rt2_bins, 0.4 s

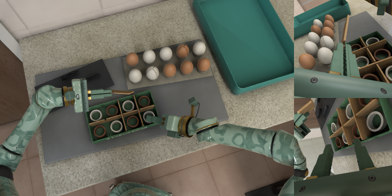R 409 22 145, 12 81 -57, 21 -58 -79, 38. L 464 203 161, 40 -88 -25, -82 -22 -53, 2. Base. Camera 179 -11 1044, 32 8 -94, 23 -97 0

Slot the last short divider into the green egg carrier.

0 135 98 140 170 168 132 166 113 66 142 125 80 93 255 128 128 128
